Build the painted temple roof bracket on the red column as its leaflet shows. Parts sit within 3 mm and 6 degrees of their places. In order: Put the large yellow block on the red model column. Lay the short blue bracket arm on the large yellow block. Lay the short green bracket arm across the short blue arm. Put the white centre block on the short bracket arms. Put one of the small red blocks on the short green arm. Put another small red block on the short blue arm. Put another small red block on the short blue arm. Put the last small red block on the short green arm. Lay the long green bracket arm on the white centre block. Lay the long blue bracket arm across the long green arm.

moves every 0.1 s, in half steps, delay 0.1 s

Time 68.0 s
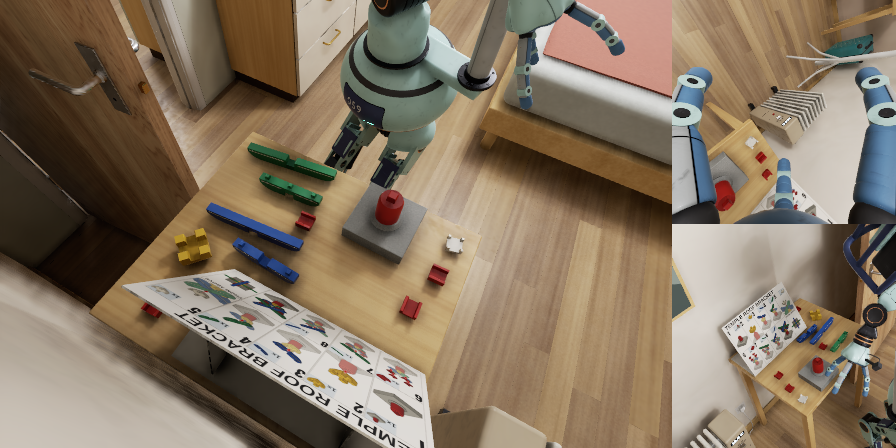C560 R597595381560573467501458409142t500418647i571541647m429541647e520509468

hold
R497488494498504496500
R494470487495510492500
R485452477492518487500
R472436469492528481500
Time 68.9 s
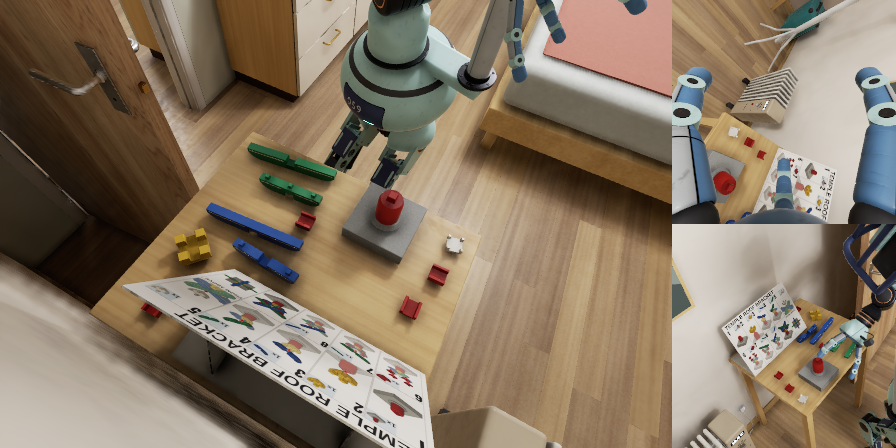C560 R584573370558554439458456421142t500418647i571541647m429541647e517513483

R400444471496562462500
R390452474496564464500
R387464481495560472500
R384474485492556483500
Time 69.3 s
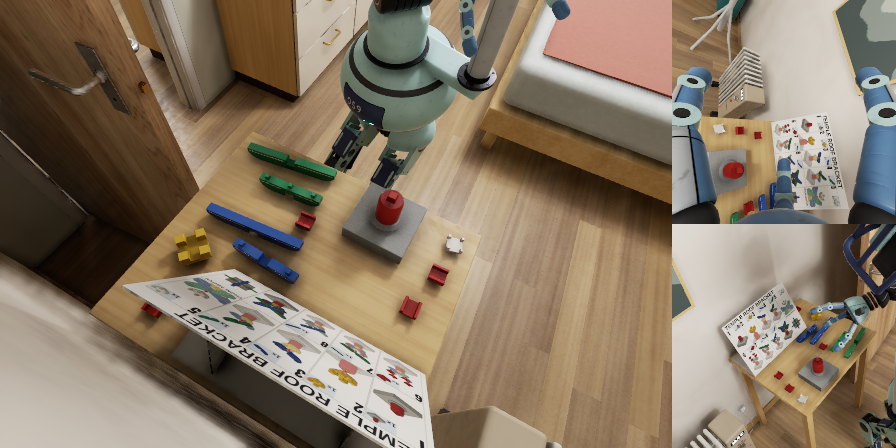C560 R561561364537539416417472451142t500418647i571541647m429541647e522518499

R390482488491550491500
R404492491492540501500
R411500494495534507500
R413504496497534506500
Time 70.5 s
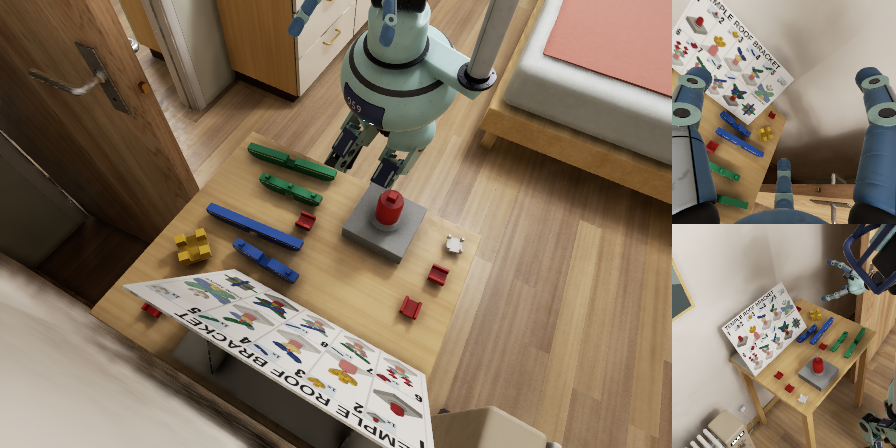C560 R497565365457535417410480538142t500418647i571541647m429541647e545516498

R403574529495566456500
R415582532496564460500
R426590537498564464500
R436596541500562466500
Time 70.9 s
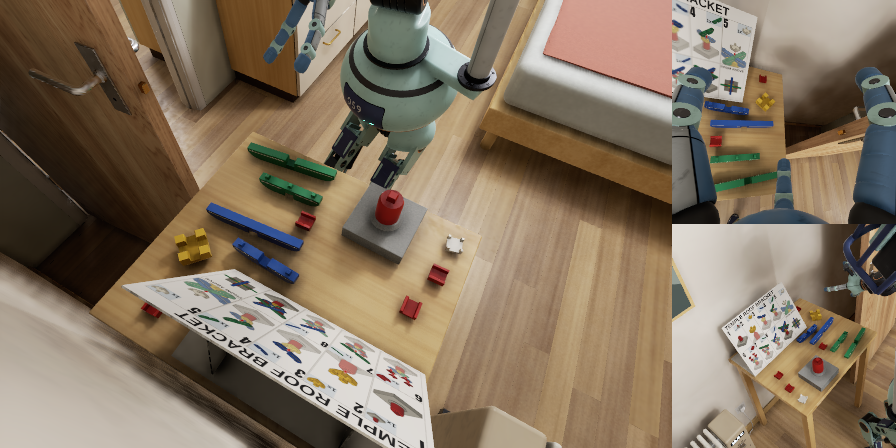C560 R476582372436549441436508576142t500418647i571541647m429541647e545510482

R447604544504560467500
R459606545507558471500
R469608548509554475500
R479610549514550478500
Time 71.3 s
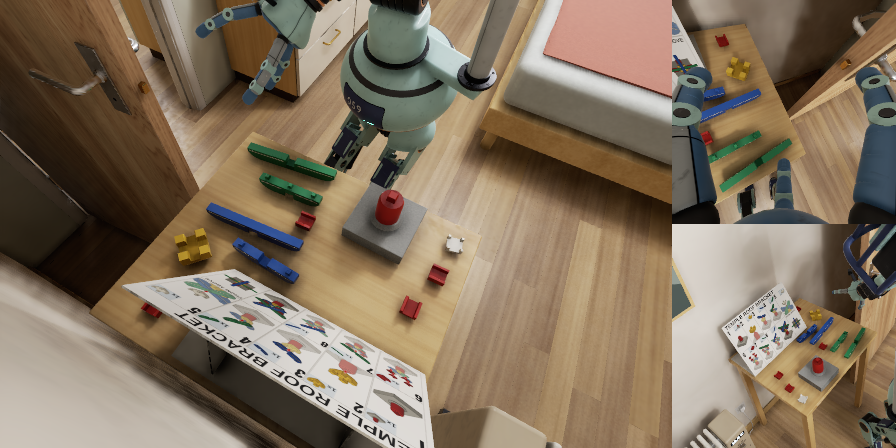C560 R464604383430566473478516596142t500418647i571541647m429541647e538506463

R489606548516544482500
R495598543518536484500
R500580536517526488500
R503562528513520490500
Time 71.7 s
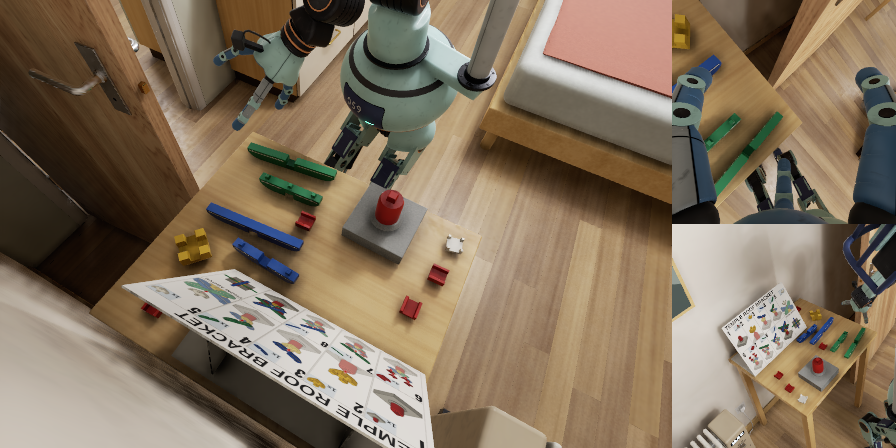C560 R462627394436577502510506599142t500418647i571541647m429541647e527509442

R504536518508512495500
R501514508504504498500
R500502502
hold
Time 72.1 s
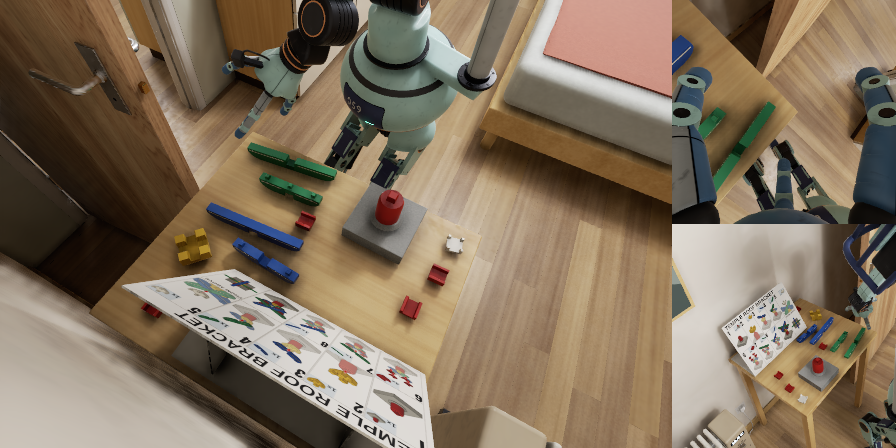C560 R463634398439579511518500598142t500418647i571541647m429541647e522512433

hold
B500500504
B500500514
B500500529
B500500542
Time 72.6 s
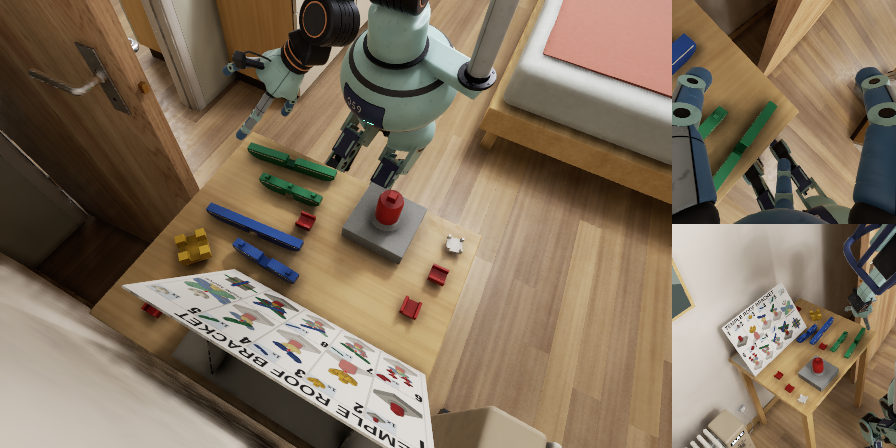C560 R464634396439579510516500599142t500418647i571541647m429541647e522511433

B500500554
B500500563
B500500569
B500500572
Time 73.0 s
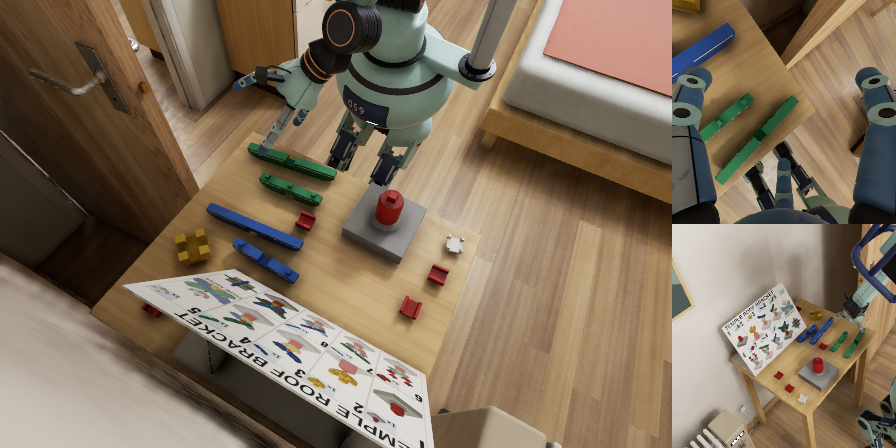C560 R473634386438579500500500600142t500418647i571541647m429541647e525512431

B500500572
B500500569
B500500564
B500500554
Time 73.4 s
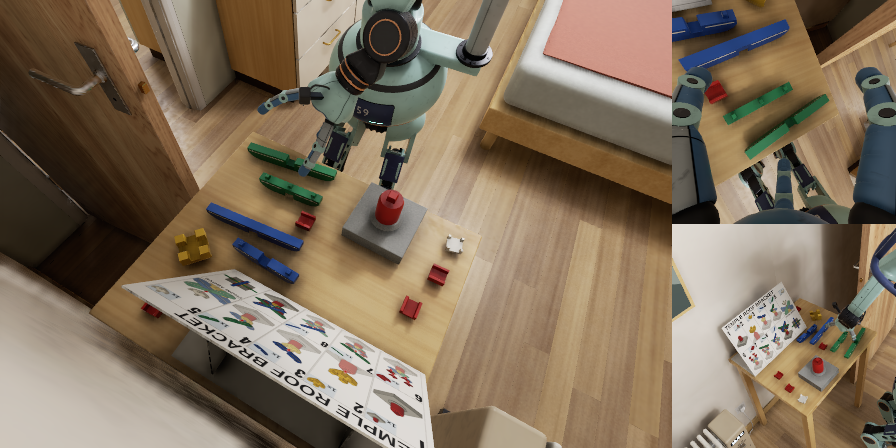C560 R489634374440579487478500598142t500418647i571541647m429541647e530512429

B500500545
B500500531
B500500517
hold
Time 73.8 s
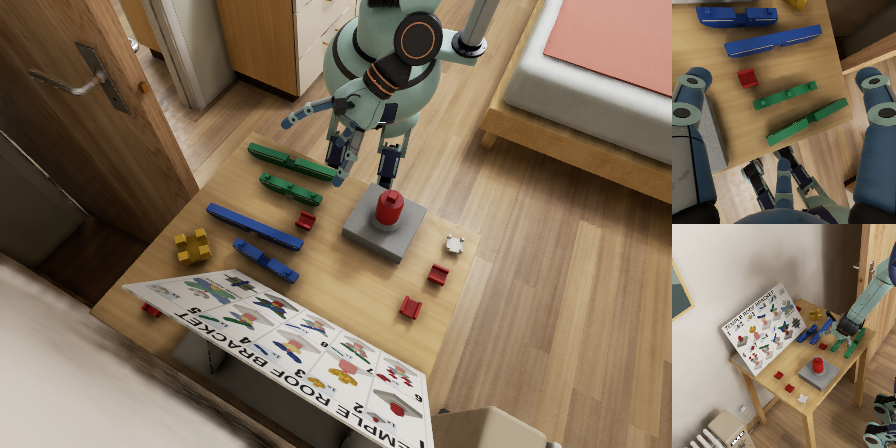C560 R500634369442579478465500594142t500418647i571541647m429541647e533512429

hold
hold
hold
Rt500503499i499499499m501499499
Ri493496502m507496502
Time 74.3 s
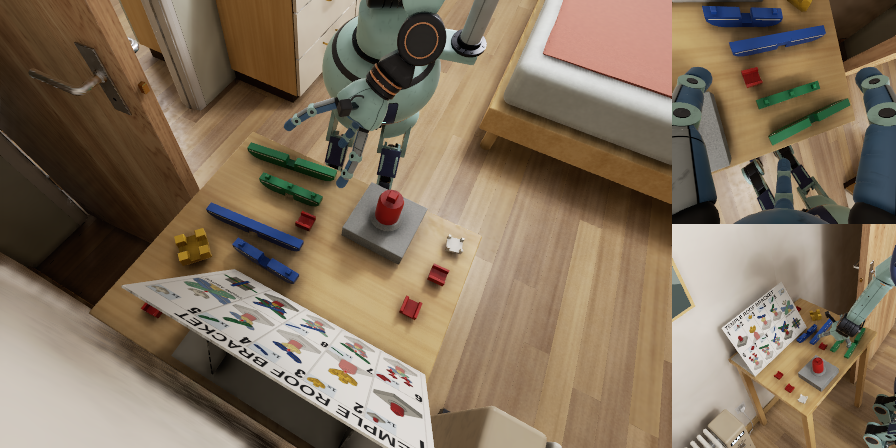C560 R501634368443579478464500593142t500418647i571541647m429541647e533511429

Rt500504500i483490505m517490505
Rt500505501i483490505m517490505
Ri483490504m517490504
Ri483490502m517490502
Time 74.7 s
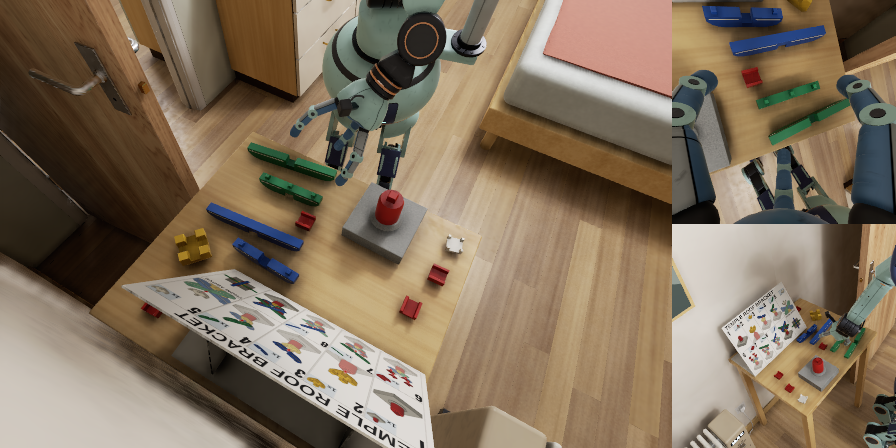C560 R501634368443579478464500593119t500424647i555531651m445531651e533511429

Ri483490501m517490501
Ri483490499m517490499
Ri483490498m517490498
Ri483490497m517491497
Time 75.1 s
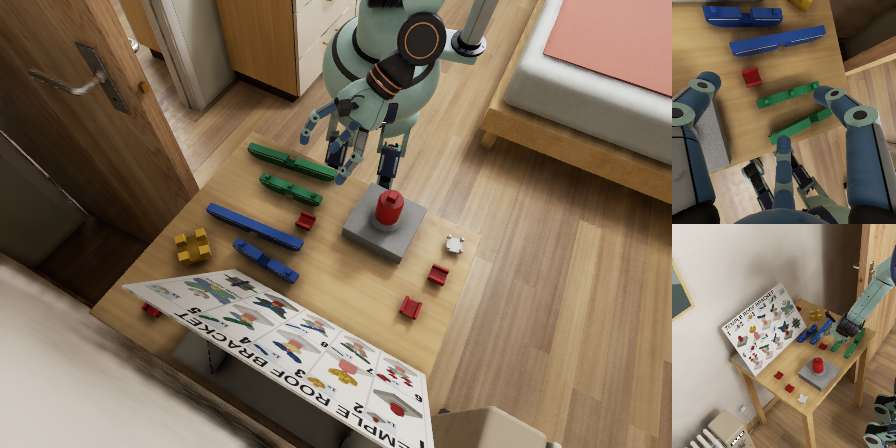C560 R501634368443579478464500593087t500426647i535520652m465520652e533511429

Rt500498500i484491496m516491496
Rt500497500i488493496m512493496
R496500500i493496497
R482504498
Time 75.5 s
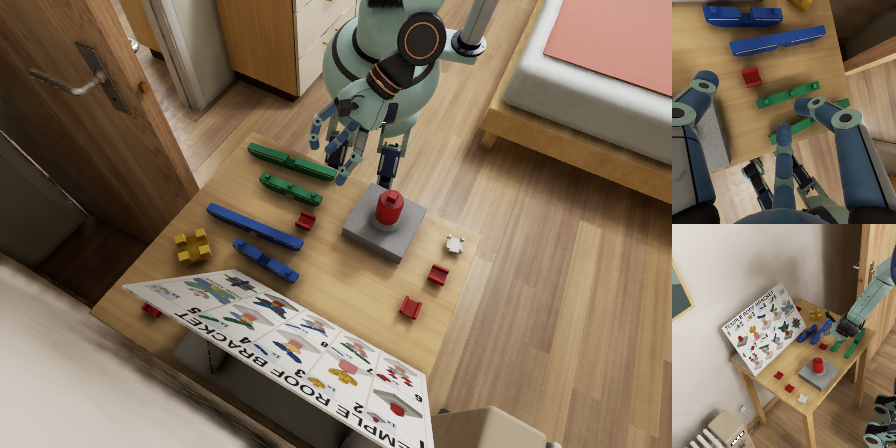C560 R501634368443579478464500593061t500423647i517509648m483510648e533511429

R461508494
R440512489
R422516485
R403518481
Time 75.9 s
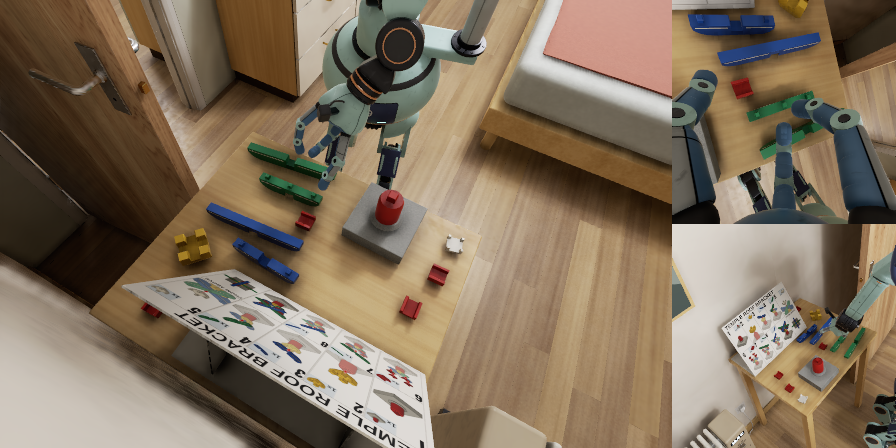C560 R491636366443579478464500593059t500423647i515509647m485509647e532512427

R391522478
R388524474
R386526469
R387528464
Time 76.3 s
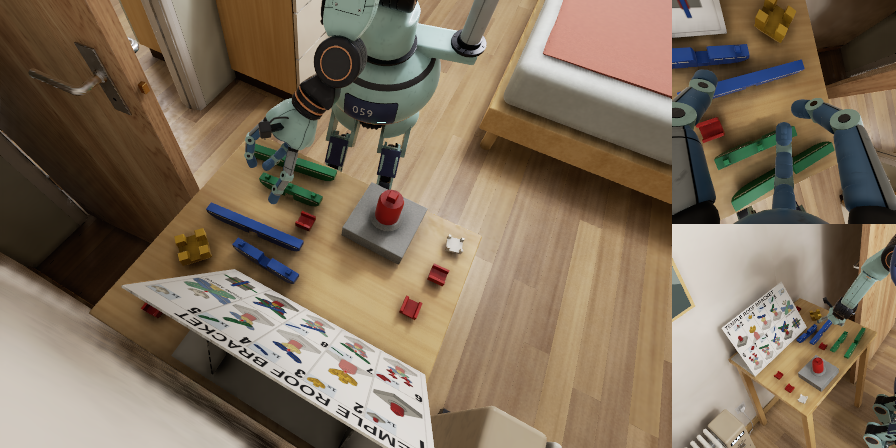C560 R467641361443579478464500593059t500423647i515509647m485509647e523517418

R389528460
R392530452
R399530445
R415530441
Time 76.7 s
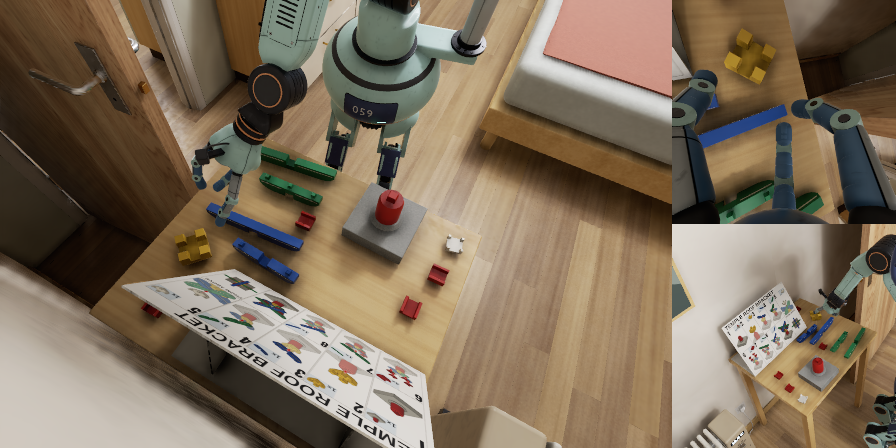C560 R443648352443579478464500593059t500423647i515509647m485509647e510526408

R433528439
R455524443
R475518453
R491508471
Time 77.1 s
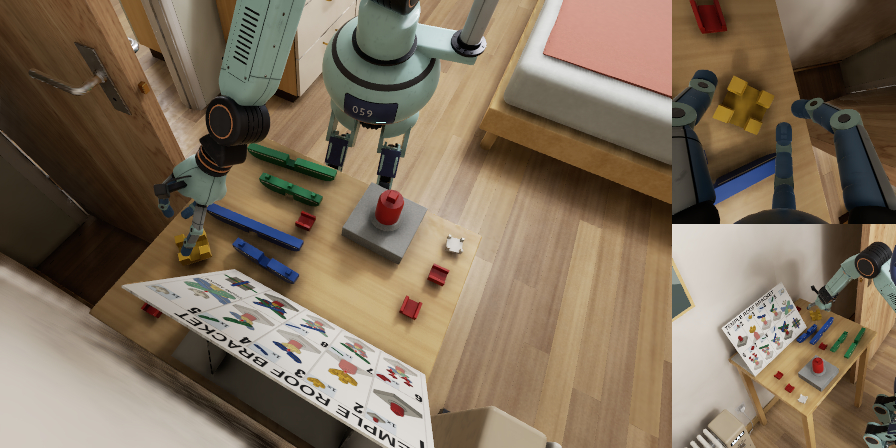C560 R430654340443579478464500593059t500423647i515509647m485509647e501538399

hold
R500500498
hold
hold
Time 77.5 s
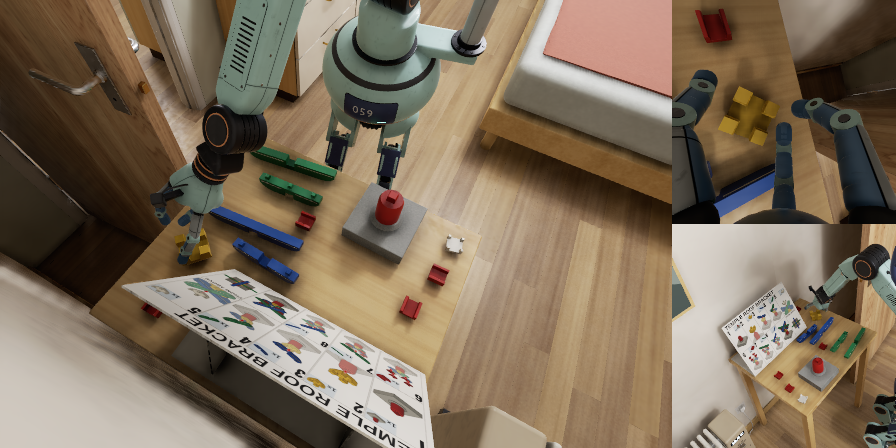C560 R429655338443579478464500593059t500423647i515509647m485509647e500540397

hold
hold
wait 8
R496516504
R495534507
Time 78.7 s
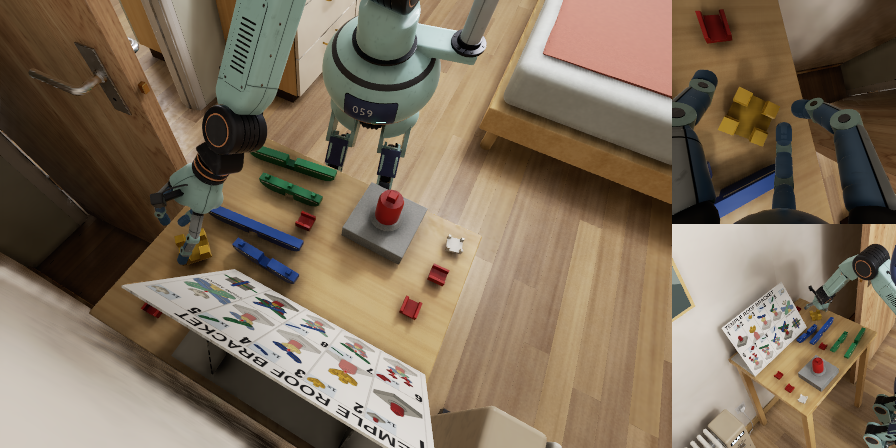C560 R429655338442579478464500593059t500423647i515509647m485509647e500540397

R496540504
R498538502
R500532500
R502528498
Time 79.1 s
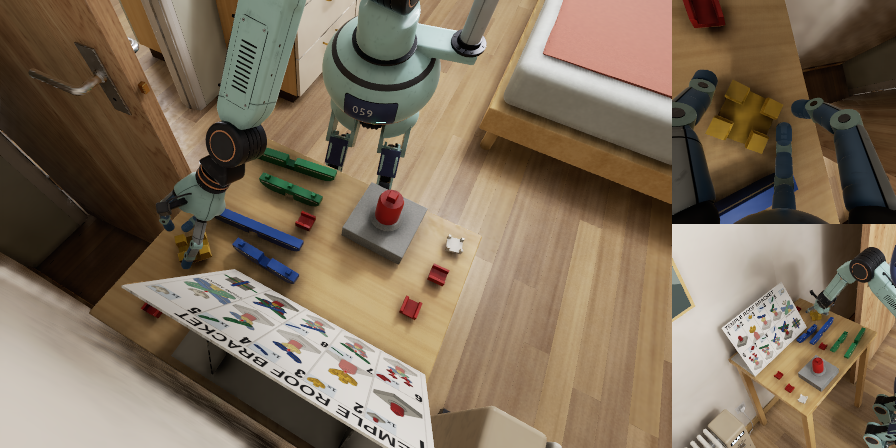C560 R428664339443579478464500593059t500423647i515509647m485509647e497545395

R502520498
R502514498
R500506498
hold
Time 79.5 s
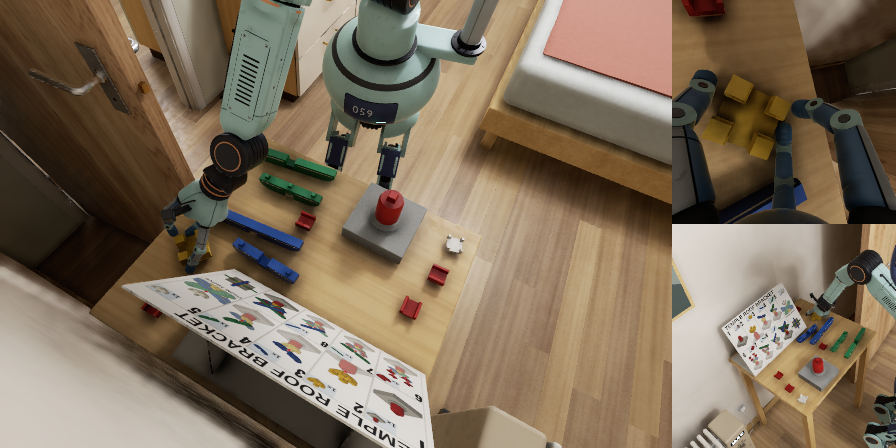C560 R429668338442579478464500593059t500423647i515509647m485509647e496548393

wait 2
Rt500511501i498499500m502499500
hold
Rt500511500
Rt500509499
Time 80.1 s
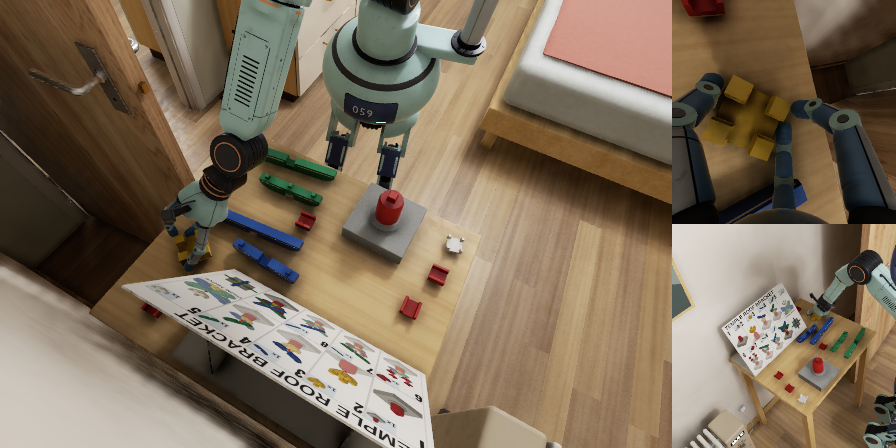C560 R429668338442579478464500593052t500431648i514508647m486508647e496548393

hold
Rt500509498
Rt500510497i500499499m500499499
Rt500510498i500497499m500497498
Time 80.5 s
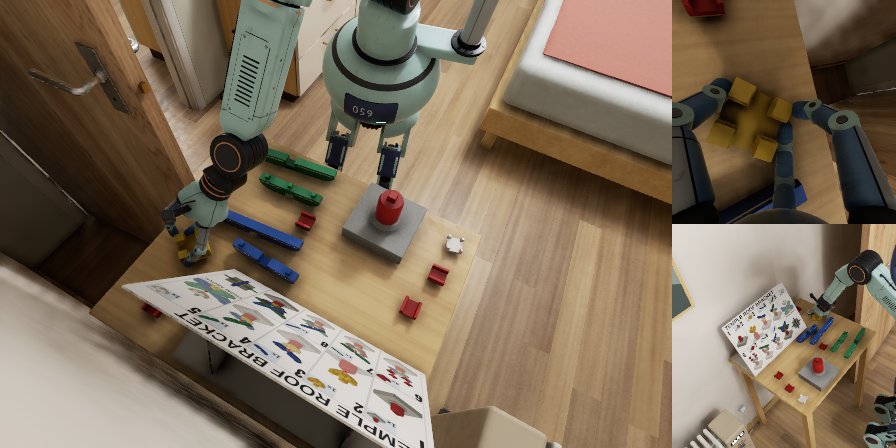C560 R429668338442579478464500593047t500438646i513509647m487509647e496548393

Rt500508500i500495498m500495498
Rt500506503i500492498m500493498
Rt500507504i500490497m501491497
hold
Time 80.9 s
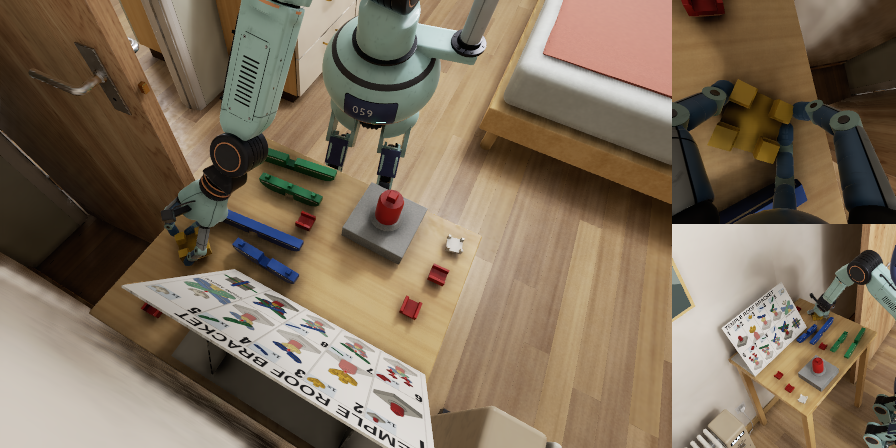C560 R429668338442579478464500593046t500439645i513509646m486509646e496548393

hold
R500492500
R500484500
R500474500
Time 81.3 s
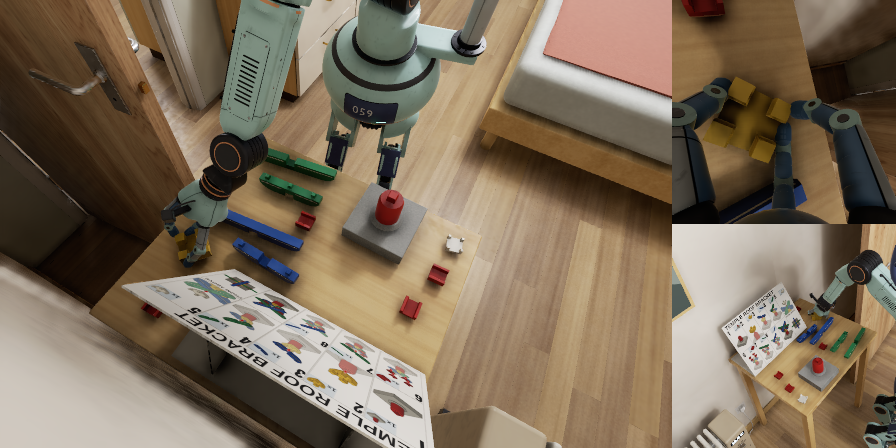C560 R429667338442579478464500593046t500437648i514507646m486507645e496548393

R500464500
R500458500
R500458500
R500474500
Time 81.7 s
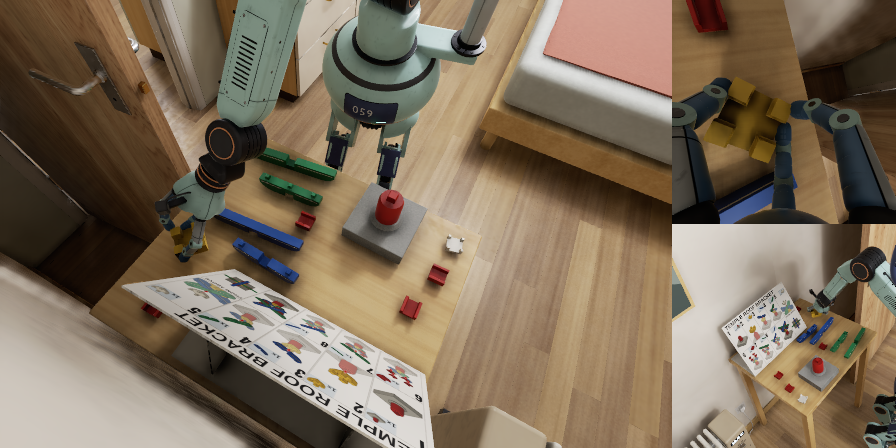C560 R429660338442579478464500593046t500437648i514507646m486507645e498543396

hold
R500500500
hold
R502498502
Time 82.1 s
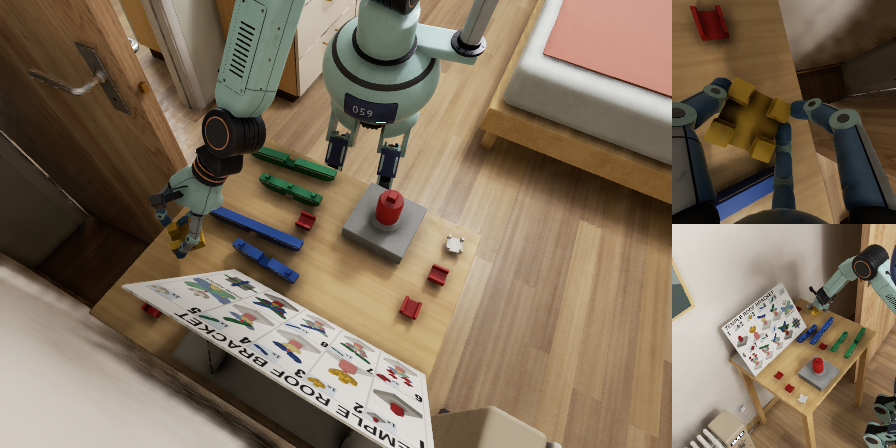C560 R429657338443579478464500593046t500437648i514507646m486507645e499541397

R508488515
R517476530500496500500
R541464540500492500500
R565458543500488500500
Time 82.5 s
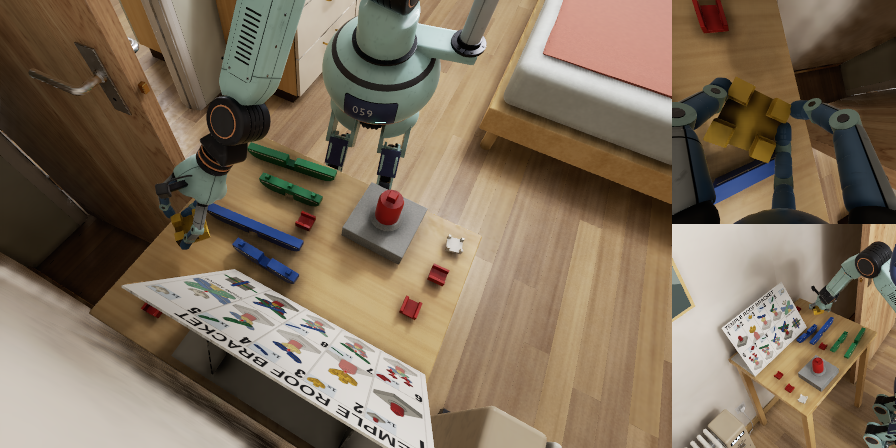C560 R432653343443579476462500592046t500437648i514507646m486507645e501538400

R592454532500482500500
R611454518500478498500
R617456505502474498500
R620458497502472498500
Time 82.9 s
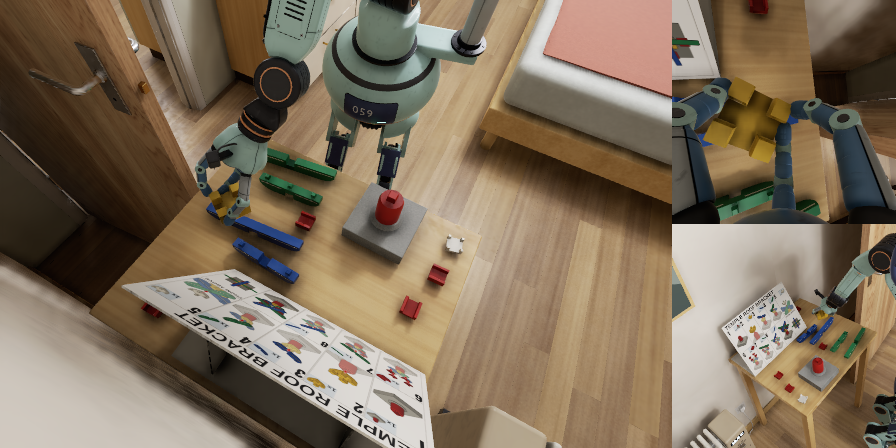C560 R453642348447578468448500586046t500437648i514507646m486507645e512524410

R619462489500472498500
R623464482500470498500
R622466476502470498500
R624468472502470498500
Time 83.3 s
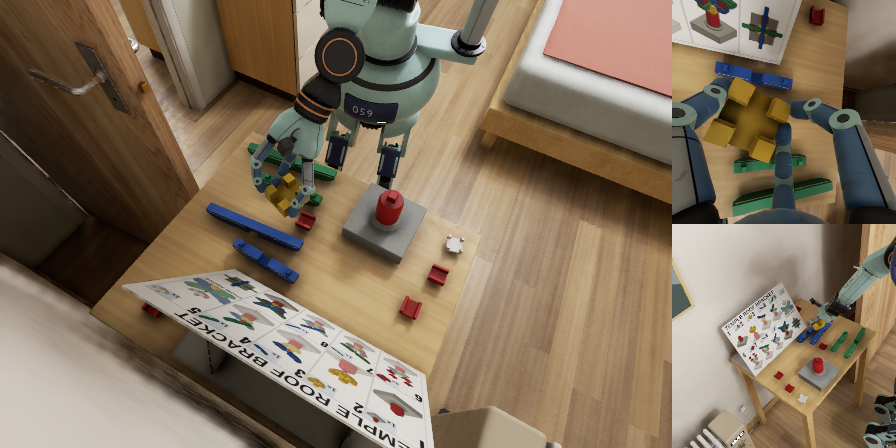C560 R480634345455579457431500573046t500437648i514507646m486507645e524516420

R623472470500472498500
R623476468500472498500
R617484467500476498500
R605494468500482498500
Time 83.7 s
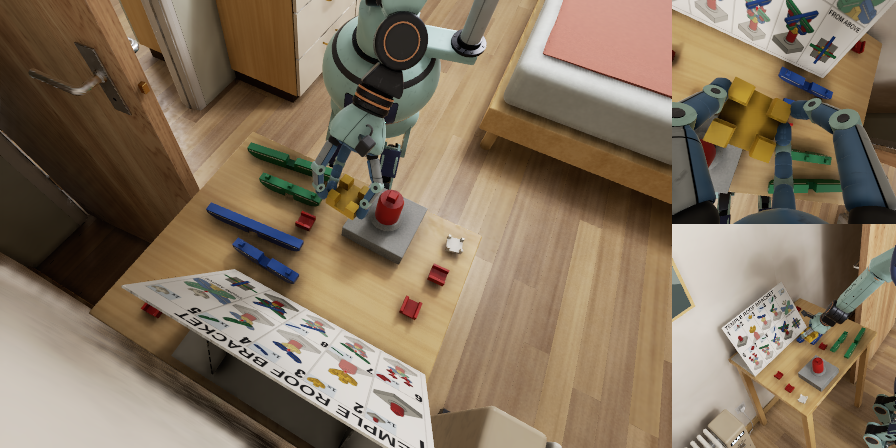C560 R507628338465579450418500557046t500437648i514507646m486507645e531513426

R577510473500488498500
R554520482500490498500
R525514491
R508506497
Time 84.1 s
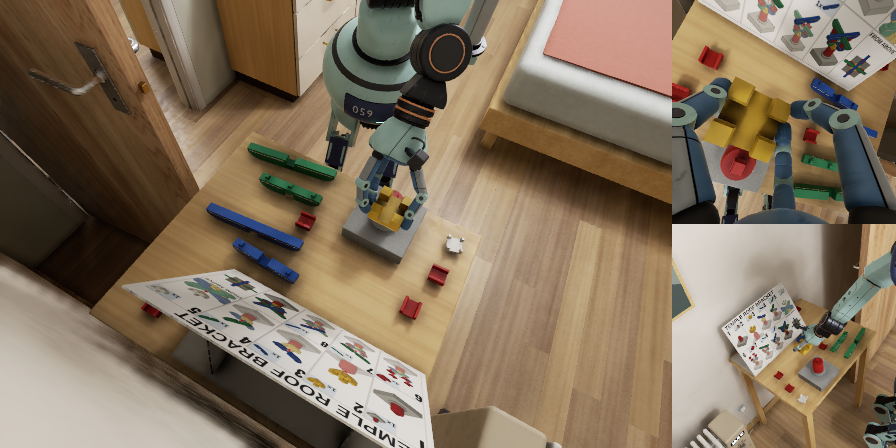C560 R522630333470579447413500550046t500437648i514507646m486507645e535514423

hold
hold
R503502512
R507506525
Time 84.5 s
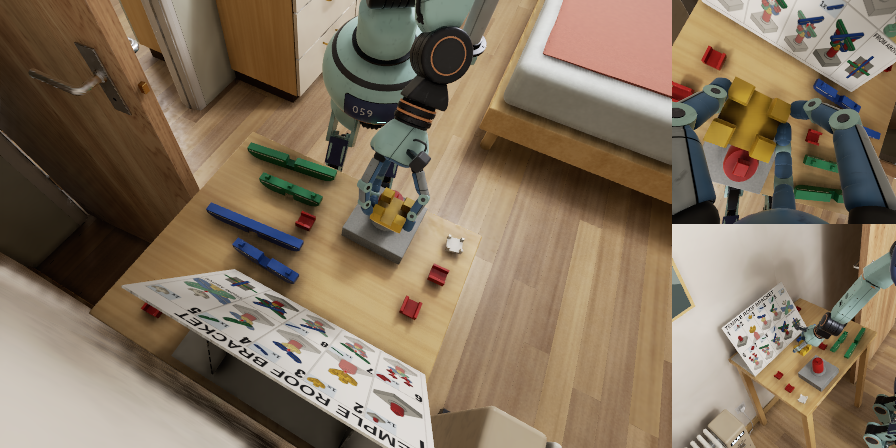C560 R522631333470579447413501550046t500437648i514507646m486507645e535514422

R508508531
R508510531
R508510531
R508510531
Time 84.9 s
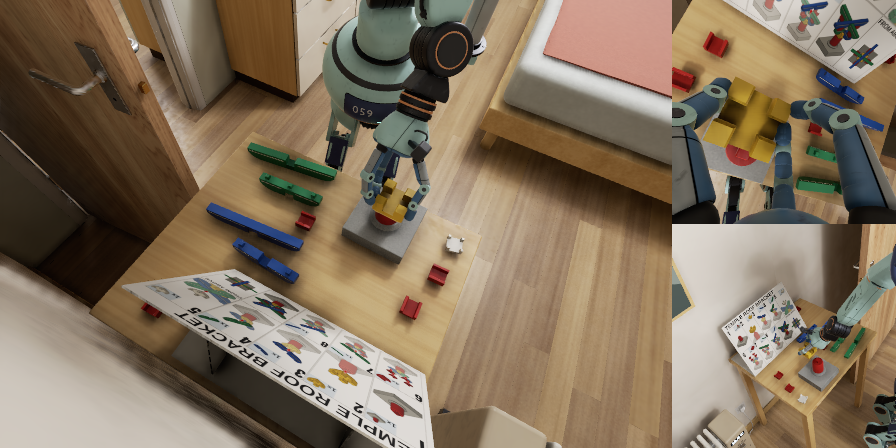C560 R524633340470579446413501550046t500437648i514507646m486507645e535513424

R507510529
R507510529
R508510531
R507508529
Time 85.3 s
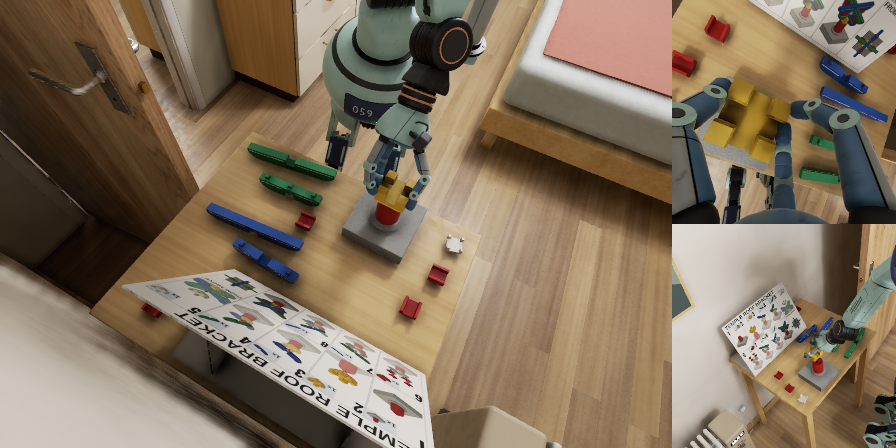C560 R526635347470579446413501550046t500437648i514507646m486507645e535512427

R504508518
R501510506
R500510500
R500508500
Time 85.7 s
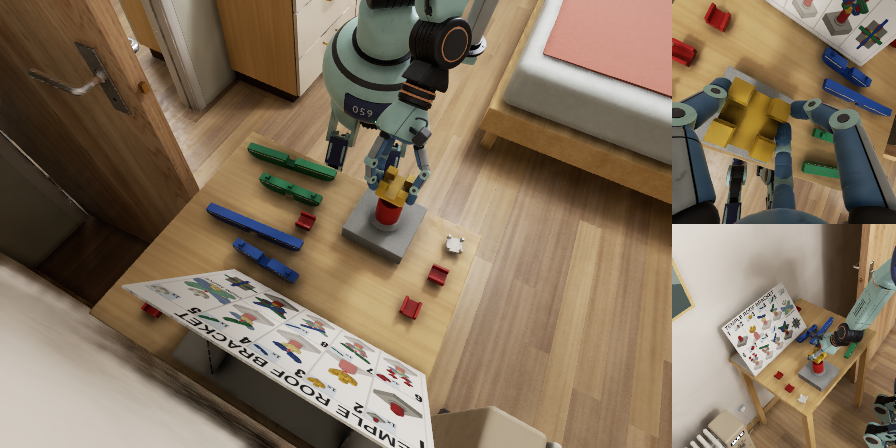C560 R526637350470579446413501550046t500437648i514507646m486507645e536512427

R500504500
hold
hold
R500506500
R500514500502500500500
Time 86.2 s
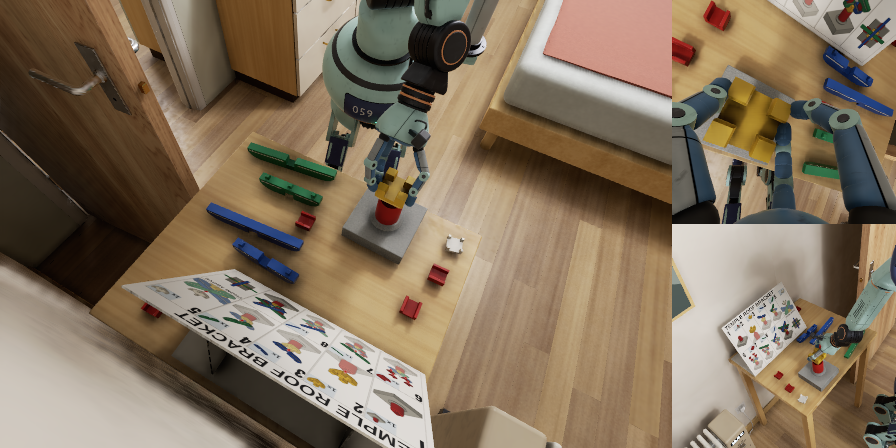C560 R526637350470579446413501550046t500437648i514507646m486507645e536513426

R500516500
R500512500
hold
R500502500
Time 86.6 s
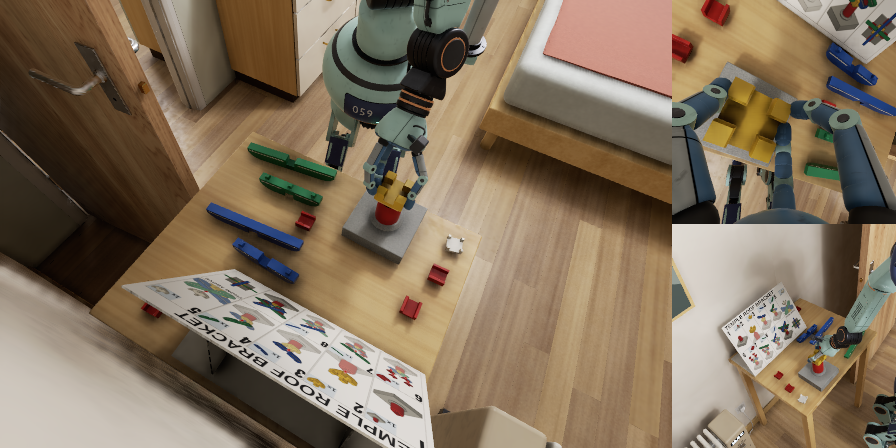C560 R526640350470580447413501550046t500437648i514507646m487507645e536514423

hold
hold
Rt500491499i508505500m492505500
Rt500487498i507504499m493504499
Rt500484497i507504499m493504499
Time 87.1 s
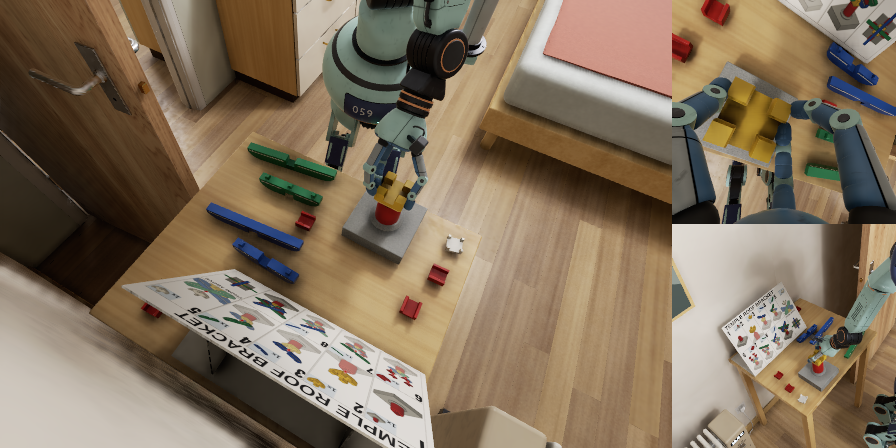C560 R526641350470580447413501550048t500436648i515507645m486507645e536514423

Ri508505500m491505500
Rt500497500i507505501m492505501
Rt500503501i505504502m495504502
Rt500505502
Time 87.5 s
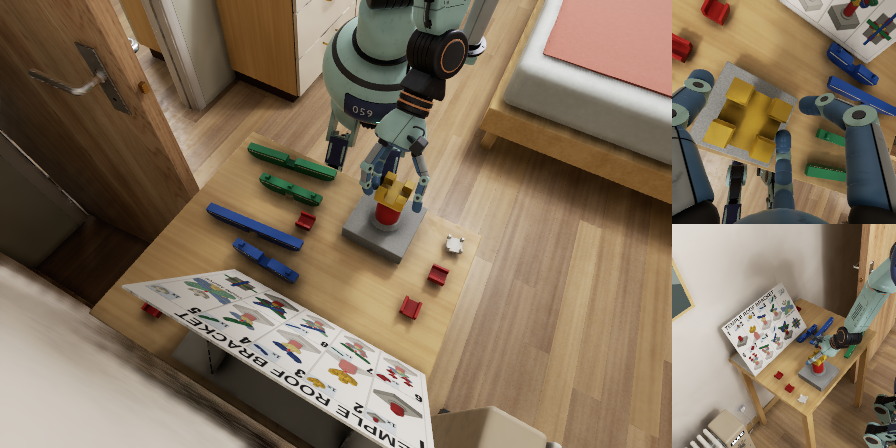C560 R526641350470580447413501550074t500421645i524513645m475513645e536514423

Rt500505501
hold
hold
Ri499500500
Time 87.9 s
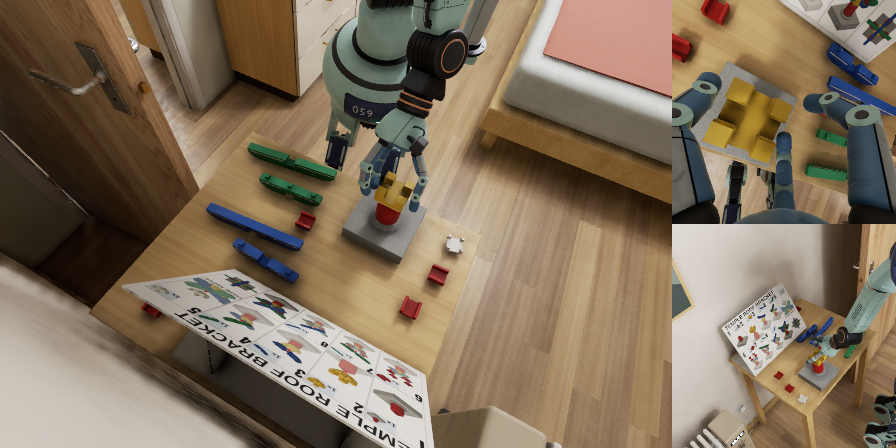C560 R526641350470580447413501550074t500427647i526515646m473515646e536514423

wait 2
R500498500
R500492500
R500474500
R496460496498496502500
R472458481498482504500
